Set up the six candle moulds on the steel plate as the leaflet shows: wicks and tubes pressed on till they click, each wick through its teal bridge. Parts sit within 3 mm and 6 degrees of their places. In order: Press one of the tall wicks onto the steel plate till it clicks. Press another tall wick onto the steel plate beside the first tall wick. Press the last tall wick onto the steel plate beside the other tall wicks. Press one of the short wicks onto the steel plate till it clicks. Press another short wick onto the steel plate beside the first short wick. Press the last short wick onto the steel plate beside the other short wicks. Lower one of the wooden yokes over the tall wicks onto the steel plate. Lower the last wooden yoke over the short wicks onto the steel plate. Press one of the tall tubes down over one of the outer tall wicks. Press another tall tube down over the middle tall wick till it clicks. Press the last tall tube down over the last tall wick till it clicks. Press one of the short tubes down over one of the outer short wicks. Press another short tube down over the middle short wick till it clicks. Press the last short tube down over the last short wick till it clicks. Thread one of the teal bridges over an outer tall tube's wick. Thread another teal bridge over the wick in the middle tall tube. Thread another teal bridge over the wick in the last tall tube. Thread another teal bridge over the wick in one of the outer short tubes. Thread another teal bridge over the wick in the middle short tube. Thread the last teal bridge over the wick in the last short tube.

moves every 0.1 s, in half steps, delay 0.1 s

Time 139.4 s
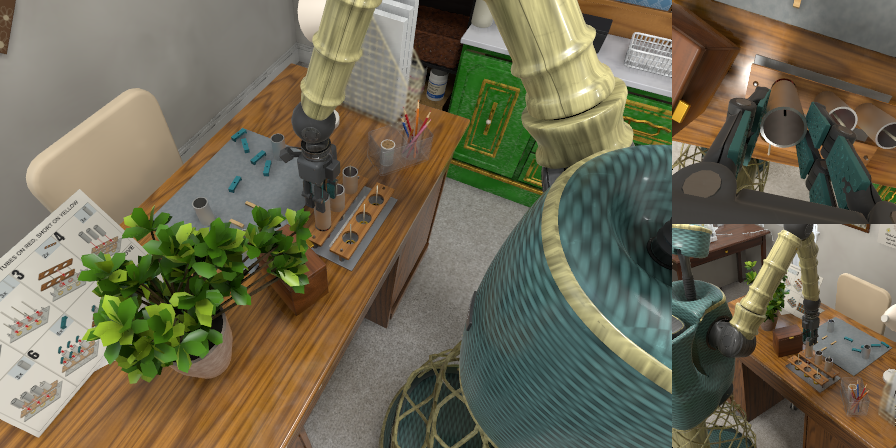C553 R483694417500600500551500586038e527524408

R501510498
R500510500
R500508500
hold
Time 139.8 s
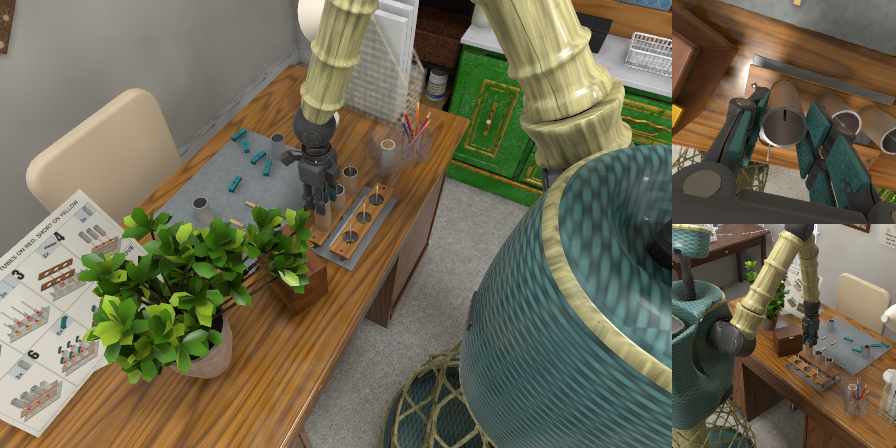C553 R483696417500600500551500586038e525526409

hold
hold
R500512500
R499526502
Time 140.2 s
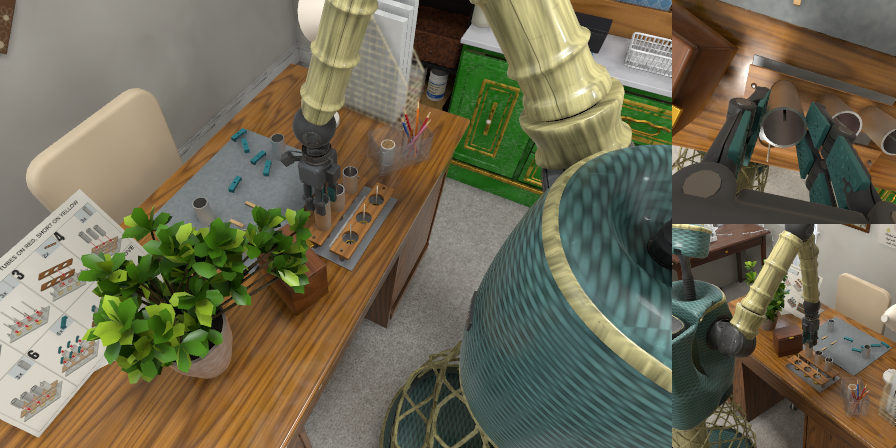C553 R483696417500600500551500586038e524526409

R497530500
R500526500
R500520500
R500514500
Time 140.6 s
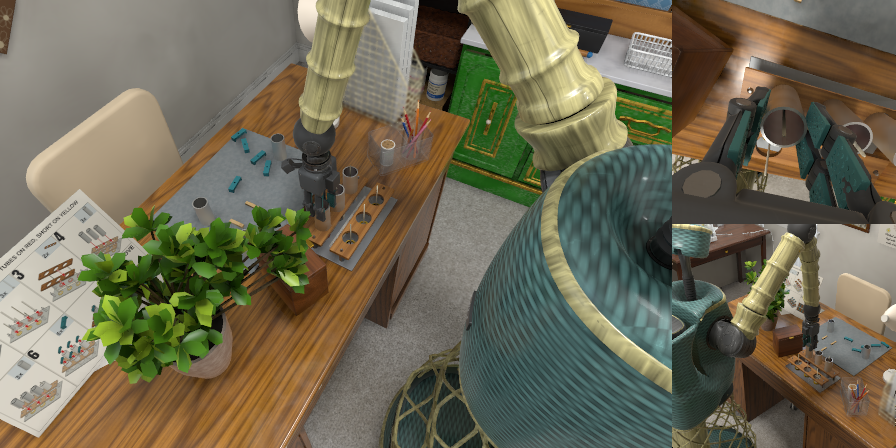C553 R482702417500600500551500586038e519530410

R500510500
R501508498
hold
hold
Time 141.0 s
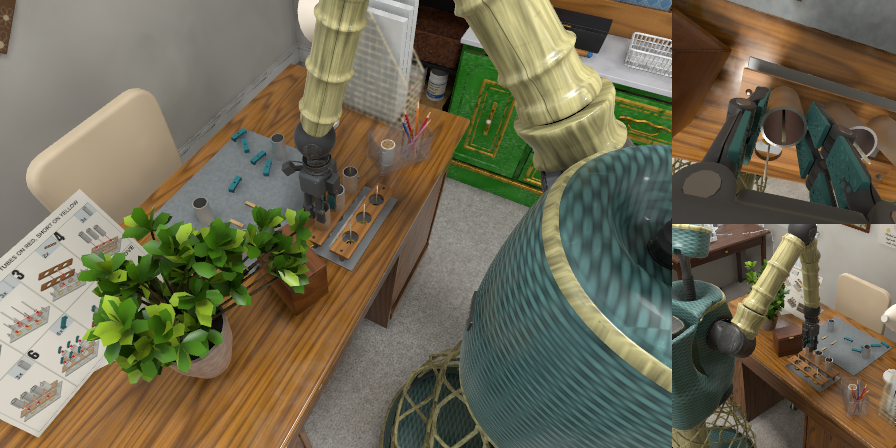C553 R482704417500600500551500586039e517532410

hold
R501502498
R501496498
hold
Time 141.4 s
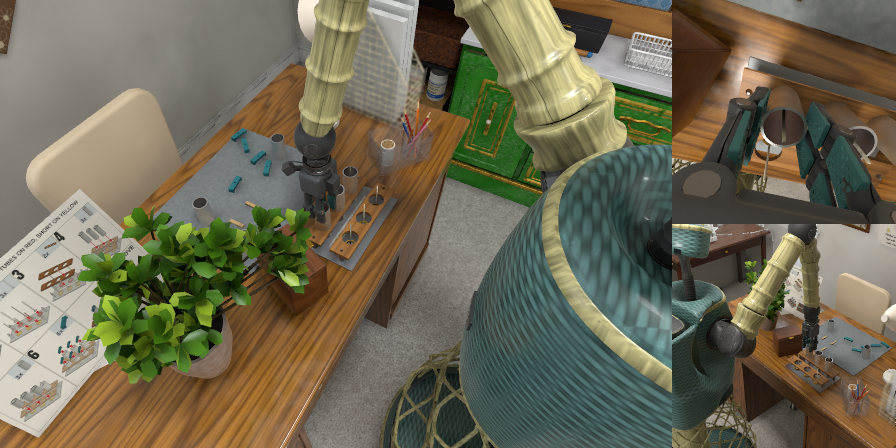C553 R482704417500600500551500586038e517532410

hold
R500500500
R500504500
R500506500
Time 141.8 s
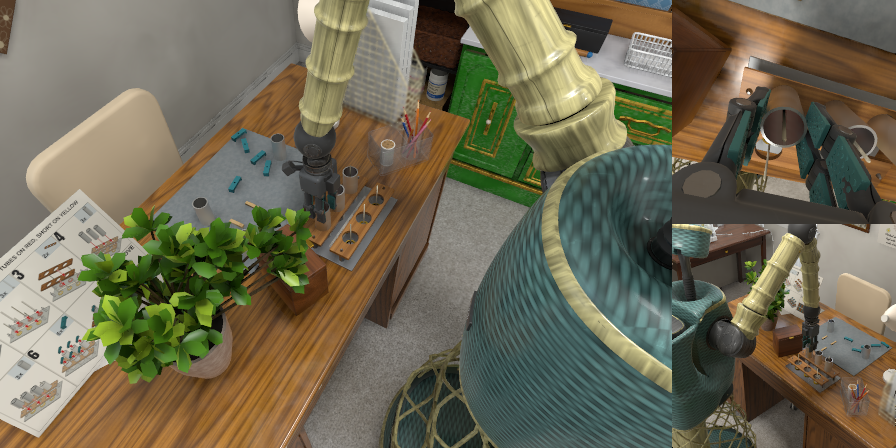C553 R483704417500600500551500586038e518532410

R500504500
R500502500
hold
hold
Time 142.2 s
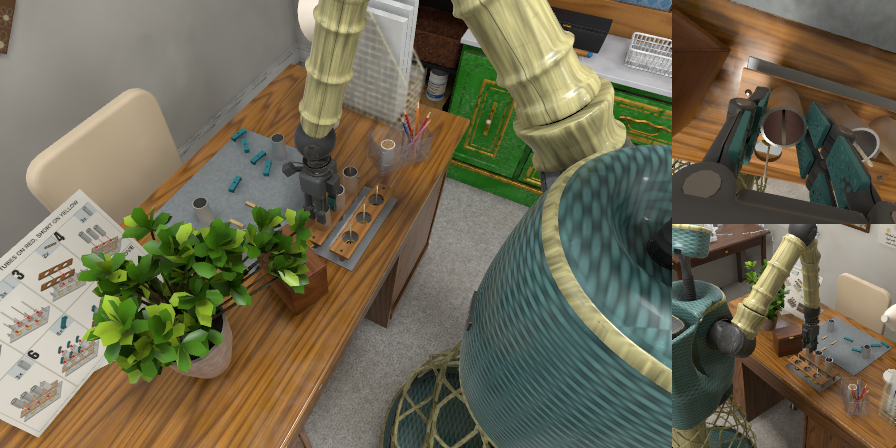C553 R483705417500600500551500586038e517532410

hold
R501506498
R501510498
R500516500
R500518500
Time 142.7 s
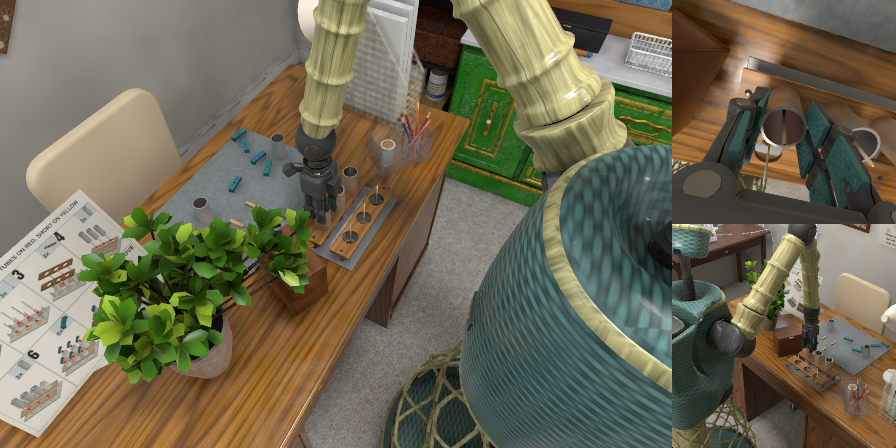C553 R483705417500600501551500586038e516533410

R500522500
hold
R500522500
R500520500
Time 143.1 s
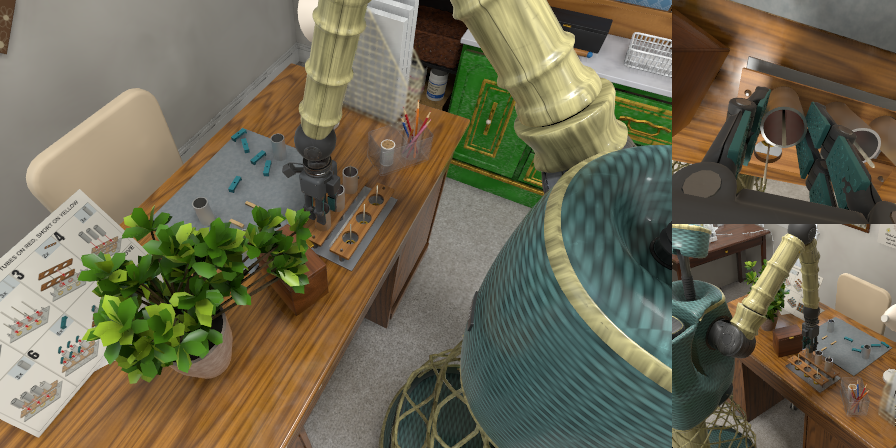C553 R483706417500600501552499586039e516533410

R500514500
R500510500
R500506500
R500504500
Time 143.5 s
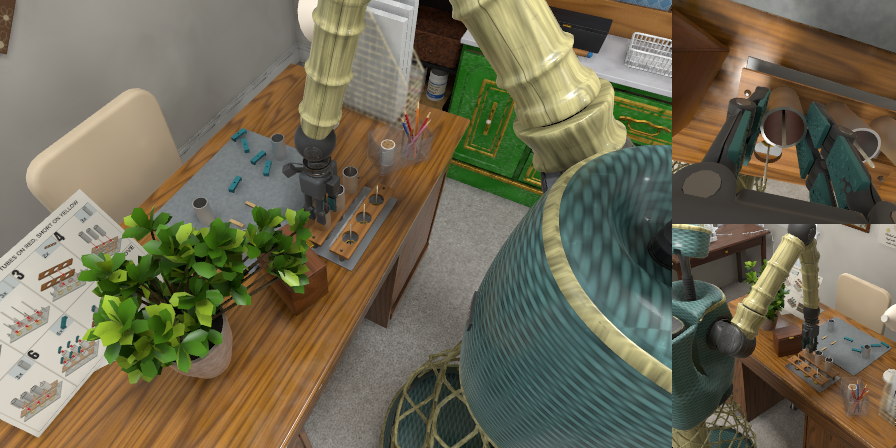C553 R483706417500600501552499586038e516533409

hold
hold
R500498500
R500496500
R500494500
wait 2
R500494500500498500515
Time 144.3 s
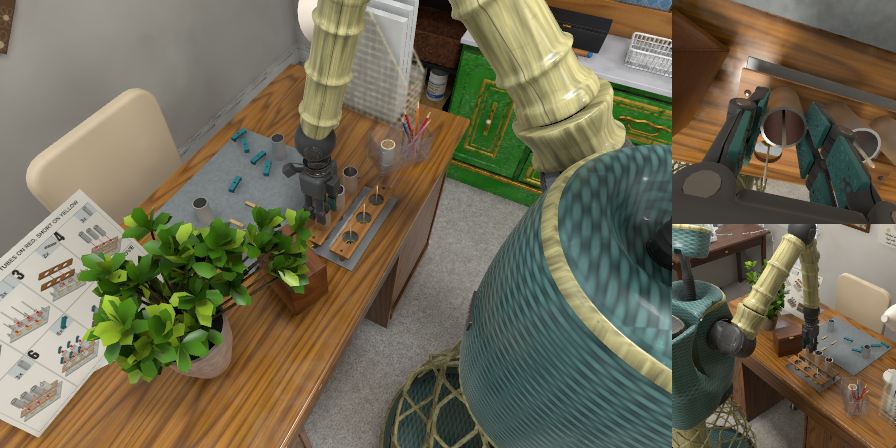C553 R483706417500600501552499586038e516533409

hold
hold
R501500498
R501494498
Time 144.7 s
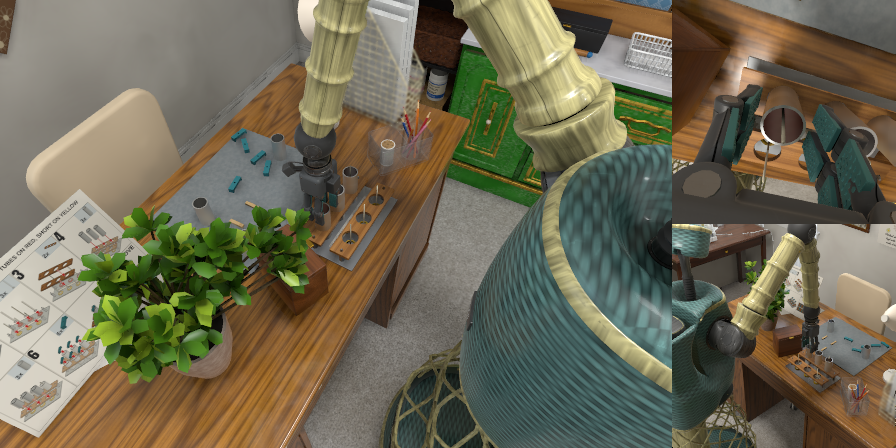C553 R483705417500600501551499586054e517532409

R500478500
R493464502500502500500e534478512
R480456509e537478514
R454466519500504500500e522490515
